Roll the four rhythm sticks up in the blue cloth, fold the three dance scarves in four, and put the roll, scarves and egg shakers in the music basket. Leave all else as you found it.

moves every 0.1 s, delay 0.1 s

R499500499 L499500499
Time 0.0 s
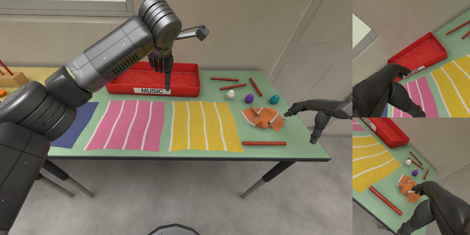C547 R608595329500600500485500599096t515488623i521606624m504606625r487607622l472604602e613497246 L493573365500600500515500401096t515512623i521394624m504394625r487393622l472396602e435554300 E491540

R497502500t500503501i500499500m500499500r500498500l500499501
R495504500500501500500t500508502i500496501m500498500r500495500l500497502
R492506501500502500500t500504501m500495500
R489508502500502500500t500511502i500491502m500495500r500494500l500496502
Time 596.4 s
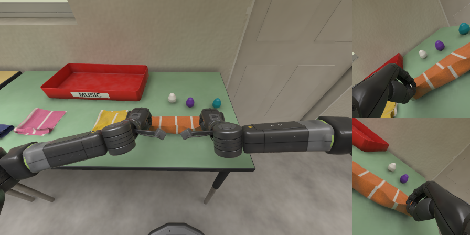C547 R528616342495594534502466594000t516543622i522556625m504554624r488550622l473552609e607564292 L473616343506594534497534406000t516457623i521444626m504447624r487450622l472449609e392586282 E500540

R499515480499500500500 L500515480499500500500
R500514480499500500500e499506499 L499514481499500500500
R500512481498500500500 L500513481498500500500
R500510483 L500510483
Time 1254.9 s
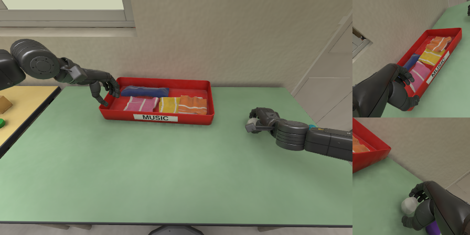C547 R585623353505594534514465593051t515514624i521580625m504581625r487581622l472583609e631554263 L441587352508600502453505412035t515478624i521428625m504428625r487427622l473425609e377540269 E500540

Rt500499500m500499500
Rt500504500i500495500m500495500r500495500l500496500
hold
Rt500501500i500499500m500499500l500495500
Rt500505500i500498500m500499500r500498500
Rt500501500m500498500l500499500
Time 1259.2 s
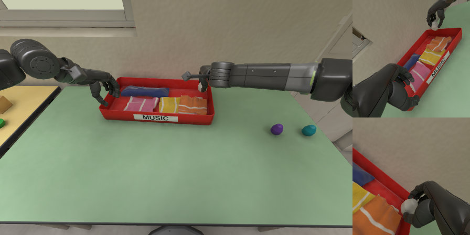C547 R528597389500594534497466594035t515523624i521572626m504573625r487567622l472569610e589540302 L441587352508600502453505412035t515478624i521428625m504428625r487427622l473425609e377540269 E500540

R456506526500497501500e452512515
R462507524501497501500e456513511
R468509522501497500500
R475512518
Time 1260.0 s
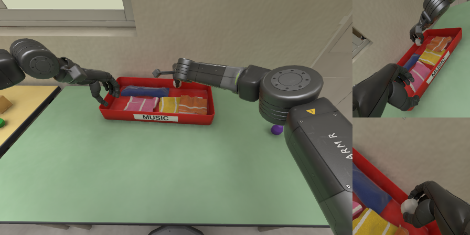C547 R501605406497594534491466594034t515523624i521572625m504573625r487567622l472569610e557551310 L441587352508600502453505412035t515478624i521428625m504428625r487427622l473425609e377540269 E500540

R498515504t500509498i499494499m501496499
R500509501
hold
Ri500495499
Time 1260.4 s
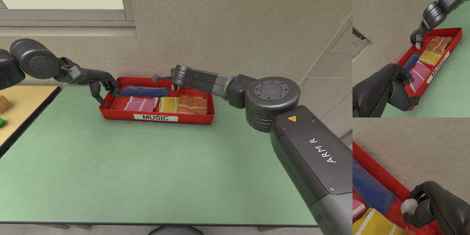C547 R499611408497594534490466594035t515522624i521572625m504573625r487567622l472569610e553557309 L441587352508600502453505412035t515478624i521428625m504428625r487427622l473425609e377540269 E500540

R501500499500499500500
hold
hold
hold
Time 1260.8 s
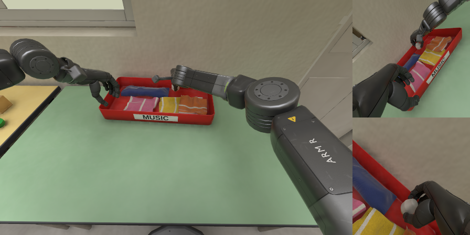C547 R499612408497594534490466593035t515522624i521572625m504573625r487567622l472569610e553557310 L441587352508600502453505412035t515478624i521428625m504428625r487427622l473425609e377540269 E500540

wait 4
R502501499
R501503499
R501505500
R500506500
R501506500
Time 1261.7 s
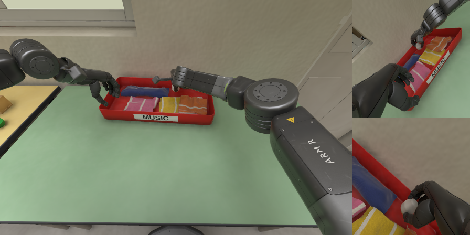C547 R499613409497594534490466593035t515522624i521572625m504573625r487567622l472569610e553558309 L441587352508600502453505412035t515478624i521428625m504428625r487427622l473425609e377540269 E500540

R501506500
R501506500500501501500
R500506500
R500506500
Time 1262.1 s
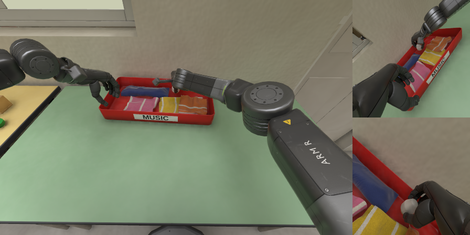C547 R499616409496594534491466594035t515522624i521572625m504573625r487567622l472569610e551560309 L441587352508600502453505412035t515478624i521428625m504428625r487427622l473425609e377540269 E500540

R501506500
R501506500
R501506500
R500506499
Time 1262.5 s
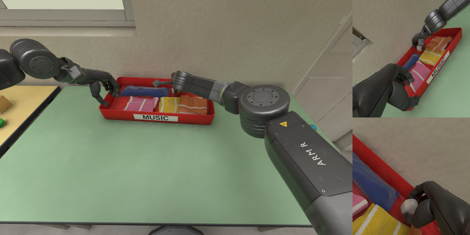C547 R499618409496594534491466594035t515522624i521572625m504573625r487567622l472569610e551561309 L441587352508600502453505412035t515478624i521428625m504428625r487427622l473425609e377540269 E500540

R501506499
R501506499
R501506499
R500506499e499509499
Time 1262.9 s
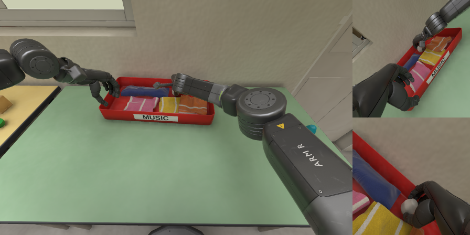C547 R499620409497594534491466594035t515522624i521572625m504573625r487567622l472569610e550563309 L441587352508600502453505412035t515478624i521428625m504428625r487427622l473425609e377540269 E500540

R500505499t502510498m500496499e500510499
R501504499e500509499
R501500499e500499500
hold
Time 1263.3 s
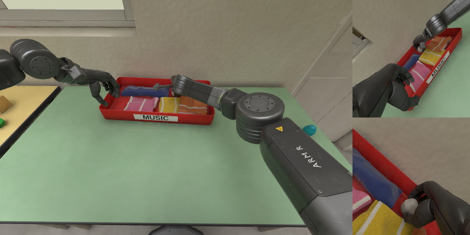C547 R499622409496594534491466594035t516523624i521572625m504573625r487567622l472569610e550566309 L441587352508600502453505412035t515478624i521428625m504428625r487427622l473425609e377540269 E500540

hold
hold
hold
Rt500510498i500494499
Rt500508498i500495499m500497499
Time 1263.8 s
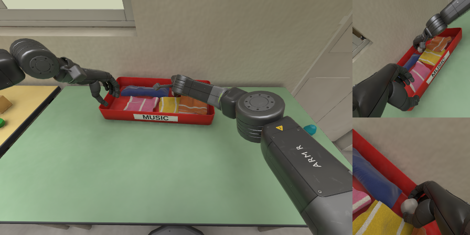C547 R499622409496594534491466594035t516522624i521572625m504573625r487567622l472569610e550565309 L441587352508600502453505412035t515478624i521428625m504428625r487427622l473425609e377540269 E500540

Rt500503500i500498500m500499500
Rt500499500i500501500m500501500
Rt500499500r500502500l500502500
Rt500499500i500502500m500502500
Rm500501500
Rt500498500i500502500m500502500r500502500l500502500
R501500499t500494500i500504500m500504500r500508500l500508500
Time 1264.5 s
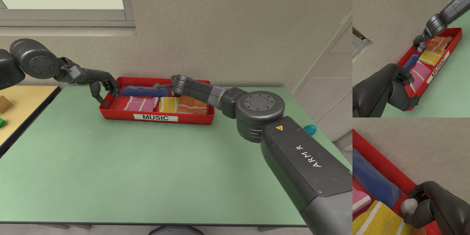C547 R499622409496594534491466594039t516520624i522574625m504575626r487568622l472571610e550565309 L441587352508600502453505412035t515478624i521428625m504428625r487427622l473425609e377540269 E500540

R501500498r500511500l500511500
Rt499496500
R501499498l500504499
hold
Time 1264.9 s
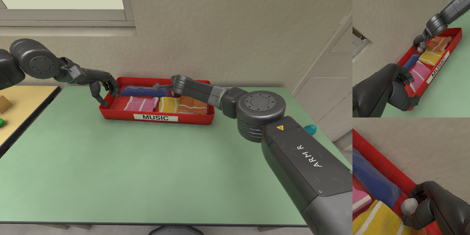C547 R499622409496594534491466594048t516515624i522578625m504579626r487578622l472581610e550565309 L441587352508600502453505412035t515478624i521428625m504428625r487427622l473425609e377540269 E500540

hold
hold
R501498499
R501495499i499501500
R501490499
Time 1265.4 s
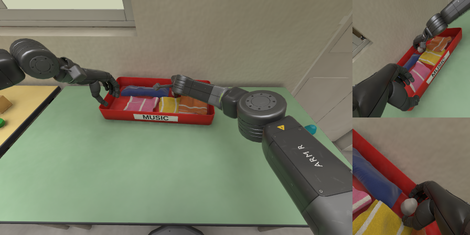C547 R499621409497594534491466594049t515515624i522578625m504579626r487580622l472582609e551565309 L441587352508600502453505412035t515478624i521428625m504428625r487427622l473425609e377540269 E500540

R501486498t500499500i500502500m500501500r500501500l501501500
R501480498i500501500
R502476497t500498500i500502500m500502500l500501500
R503473495i500501500r500501500
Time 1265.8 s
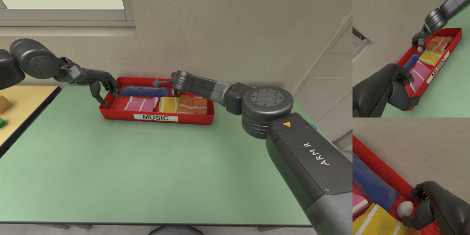C547 R499616408497594534491466594050t515514624i521580625m504580626r487580622l473582609e553562309 L441587352508600502453505412035t515478624i521428625m504428625r487427622l473425609e377540269 E500540

R507471493t500498500i500502500m500502500r500502500l500502500
R520473487500501500500e532476499
R535475481500503500500t500498500i500502500m500502500r500502500
R544481477500504500500l500501500
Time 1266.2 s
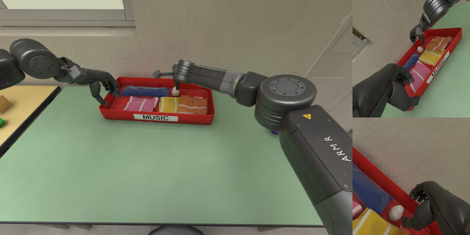C547 R503604406497594534491466593054t515512624i521581625m504582626r487582622l472584609e561554310 L441587352508600502453505412035t515478624i521428625m504428625r487427622l473425609e377540269 E500540

R546488475500504500500t500498500i500502500r500502500l500501500
R545494475499504500500e548489486
R545497475499504500500m500501500l500501500e545490484
R545498474499505500500t500499500e543492482
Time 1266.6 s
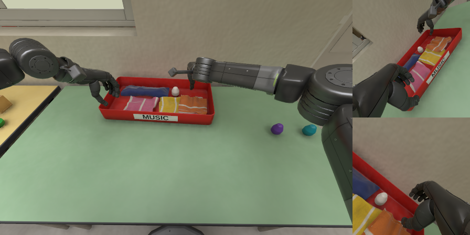C547 R520598397499594535496465594057t515511624i521583625m504583626r487584622l472585609e581547306 L441587352508600502453505412035t515478624i521428625m504428625r487427622l473425609e377540269 E500540

R546499473500505500500t500498500i500501500m500502500r500501500e542495480
R546498473500505500500l500501501e542496477
R546499473499505500500i500502500r500502500l500502501e540497475
R546500473499505500500i500501500e537497474
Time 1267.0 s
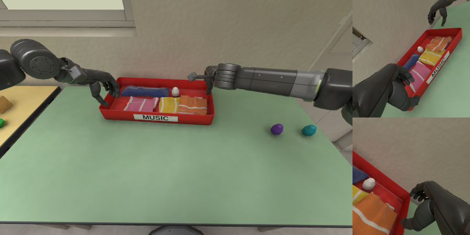C547 R541597385501594535503465594060t515509624i521584625m504585626r487585622l472587609e603545295 L441587352508600502453505412035t515478624i521428625m504428625r487427622l473425609e377540269 E500540

R545499473500505500500t500499500i500501500m500501500
R545501472500505500500i500501500
R545501473499505500500t500498500m500502500r500501500l500501500
R547502472499505500500i500501500
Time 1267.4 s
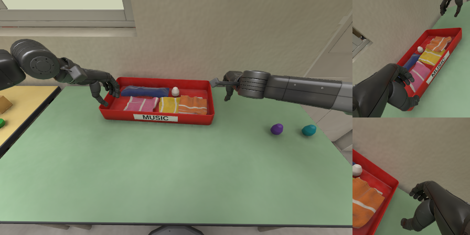C547 R559597374503594535510465593062t515508624i521585625m504585626r487586622l472588610e617546283 L441587352508600502453505412035t515478624i521428625m504428625r487427622l473425609e377540269 E500540

R547503471499505500500i500502500r500502500e531504462
R549504470500505500500e529505459
R548505470500504500500t500499500m500501500l500502499e527505456
R546506471500504500500
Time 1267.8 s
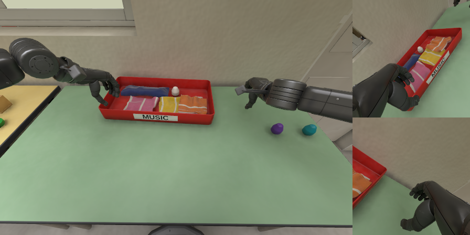C547 R576598364505594534516466593065t515507624i521587625m504587626r487587622l472588610e626547271 L441587352508600502453505412035t515478624i521428625m504428625r487427622l473425609e377540269 E500540

R544508472499505500500t500498500i500501500m500502500r500501500l500503499
R539509474499505499500
R534509476500505500500
R528511478500504500500
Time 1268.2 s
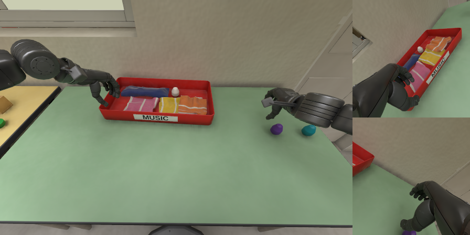C547 R594601353508594533522466591067t515506624i521588625m504588626r487588622l473589609e635551254 L441587353508600502453505412035t515478624i521428625m504428625r487427622l473425609e377540269 E500540

R524512481500503500500
R518514484500502500500
R514514487500502500500
R510514489
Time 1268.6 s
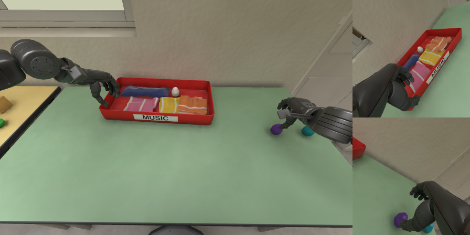C547 R604605346509594534526465590068t515505624i521588625m504589626r487588622l472590609e638555243 L441587353508600502453505412035t515478624i521428625m504428625r487427622l473425609e377540269 E500540

R507510492500501500500
R503506496
hold
hold
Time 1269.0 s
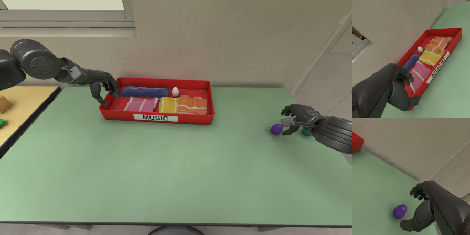C547 R607609342509594533527465590068t515505624i521588625m504589626r487588622l472590609e638556239 L441587353508600502453505412035t515478624i521428625m504428625r487427622l473425609e377540269 E500540

hold
hold
hold
R499501500
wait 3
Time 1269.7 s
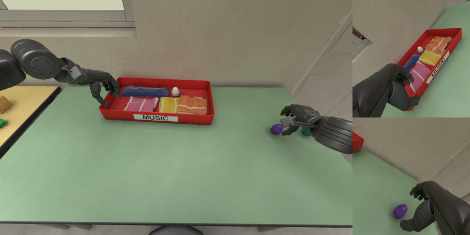C547 R607610343509594533527466590068t515505624i521588625m504589626r487588622l472590609e638556239 L441587353508600502453505412035t515478624i521428625m504428625r487427622l473425609e377540269 E500540

R500505501
R500510502t500501500l500499500
R501516503499501499500m500499500l500499500
R501518504t500502500i500498500m500498500r501499500l500499500
R501518503t500504500m500499500
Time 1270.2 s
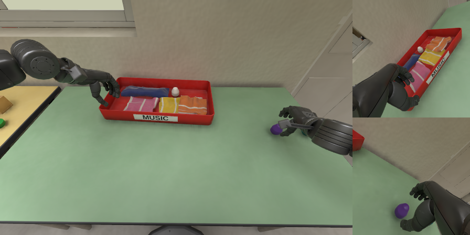C547 R607613343510594533528466590068t515506624i521588625m504589626r487588622l473587610e638556241 L441587353508600502453505412035t515478624i521428625m504428625r487427622l473425609e377540269 E500540

R501517501t500502500m500498500r500498500
R501515501t500503500i500498500r500498500l499502499
R500513501t501507500i500496500m500497500r500497500l499502499
R500509500t500501500i500499500m500499500r500498500l499502499
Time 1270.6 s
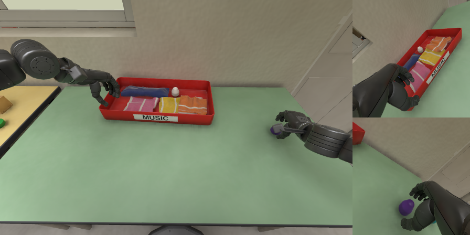C547 R608620345510594532528466590062t515509624i521586625m504586626r488587622l473585610e637557245 L441587353508600502453505412035t515478624i521428625m504428625r487427622l473425609e377540269 E500540

R500506500m500499500
Ri500501500
hold
hold
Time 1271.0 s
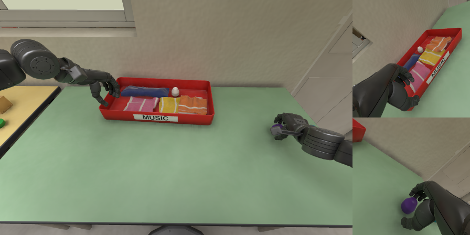C547 R608622345510594532528466590060t515510624i521585625m504585626r488585622l473584611e637557245 L441587353508600502453505412035t515478624i521428625m504428625r487427622l473425609e377540269 E500540

Rt500505500i500495500m500495500r500495500l499502498
hold
Rt500501500i500499500m500499500
Rt500505500i500498500m500499500l500498499
Rt500501500i500498500m500497500r500498500
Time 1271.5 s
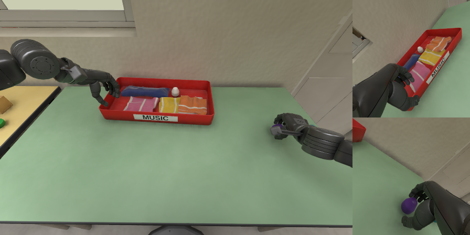C547 R608622345510594532528466590053t515513624i521581625m504582626r488580622l472585609e637557245 L441587353508600502453505412035t515478624i521428625m504428625r487427622l473425609e377540269 E500540

Rt500504500i500495500m500495500r500495500l500494500
Rt500504500i500495500m500494500r500495500l500494500
Rt500500499i500499500m500498500
Rt500505499i500497499m500498499
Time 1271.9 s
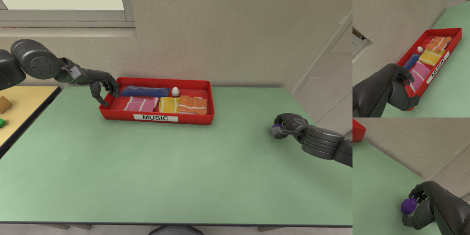C547 R608622345510594532528466590044t515517624i521576625m504576626r488576622l472578609e637557245 L441587353508600502453505412035t515478624i521428625m504428625r487427622l473425609e377540269 E500540

Rt500501500i500498500m500498500
Rt500503500m500498500
Rt500507500i500496500m500497500
Rt500500501i500499500m500499500
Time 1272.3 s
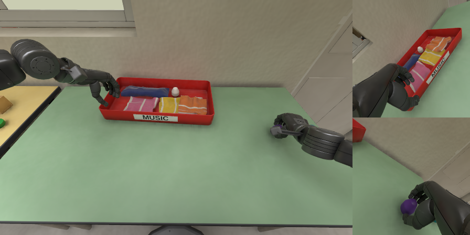C547 R608622345510594532528466590040t515519624i521575625m504575625r488575622l473577609e637557245 L441587353508600502453505412035t515478624i521428625m504428625r487427622l473425609e377540269 E500540

Rt500499500
Rt500498500m500495500r500495500l500494500
hold
Rm500495500r500495500l500494500
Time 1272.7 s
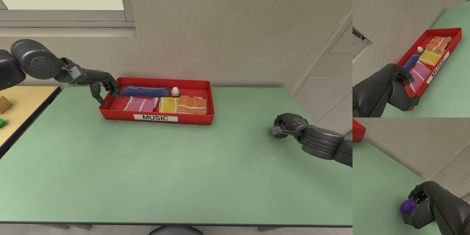C547 R608622345510594532528466590038t515520624i521573625m504572626r488573622l472574609e637557245 L441587353508600502453505412035t515478624i521428625m504428625r487427622l473425609e377540269 E500540

Rt500504500i500499500m500500499r500496500
Rt500509499i500496500m500500499
Rt501512498i500495499m500499499
Rt500510498m500497499
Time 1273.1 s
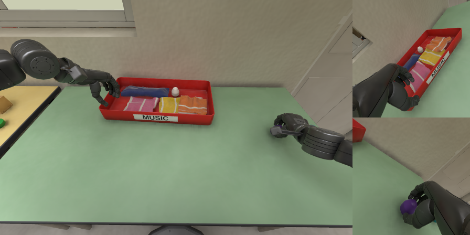C547 R608622345510594532528466590035t515522624i521572625m504572625r488568622l472570609e637557245 L441587353508600502453505412035t515478624i521428625m504428625r487427622l473425609e377540269 E500540

Ri500494499m501494499r500498500l500498500
hold
hold
R500496499
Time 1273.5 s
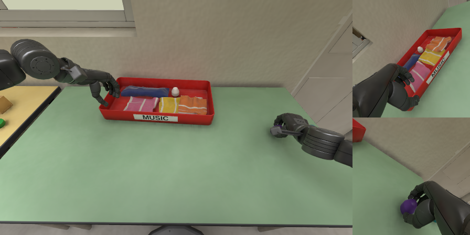C547 R608622345510594532528466590034t515522624i521571625m504572626r488566622l472569609e637557245 L441587353508600502453505412035t515478624i521428625m504428625r487427622l473425609e377540269 E500540

R499491500
R499485500
R497480501
R492473505500498500500
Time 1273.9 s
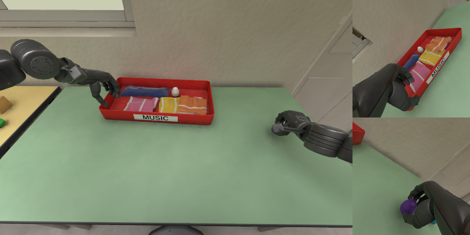C547 R607618345510594532528466590034t515522624i521571625m504571626r488566622l472568609e637557245 L441587353508600502453505412035t515478624i521428625m504428625r487427622l473425609e377540269 E500540

R484468511501497500500e499490509
R474466517500496500500
R467468522500496500500
R463477524500496500500
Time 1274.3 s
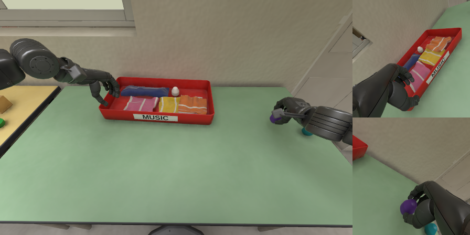C547 R600605350509594533524466591034t515522624i521571625m504571626r488566622l472568609e637553248 L441587352508600502453505412035t515478624i521428625m504428625r487427622l473425609e377540269 E500540

R462485525500496500500
R461490525500496500500
R460492525500496500500
R458493526500496500500e477488539
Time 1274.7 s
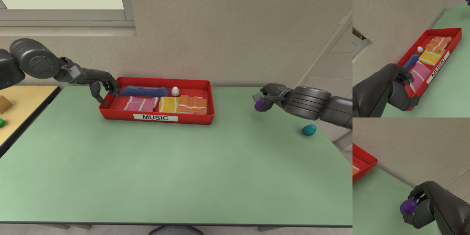C547 R582598361507594533518466592034t515522624i521571625m504571626r488566622l472568609e629548266 L441587352508600502453505412035t515478624i521428625m504428625r487427622l473425609e377540269 E500540

R457494526501496500500e474490539
R456495527501496500500e472492538
R456498527500496500500e470494536
R457496528500496500500e468494534
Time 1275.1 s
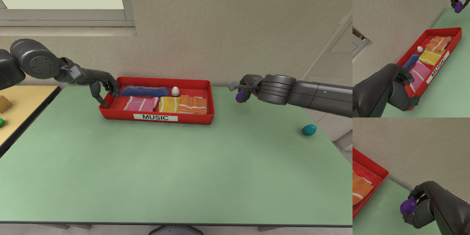C547 R565596372505594533513466593034t515522624i521571625m504571626r488566622l472568609e618544282 L441587352508600502453505412035t515478624i521428625m504428625r487427622l473425609e377540269 E500540

R457498527501496501500t501511498i499496499m500496499e466495532
R457501527501496500500t501512498i499495499m500495499e464499531
R456500529501496500500t501513498i499494499
R454502529500497500500t501514497m500494498
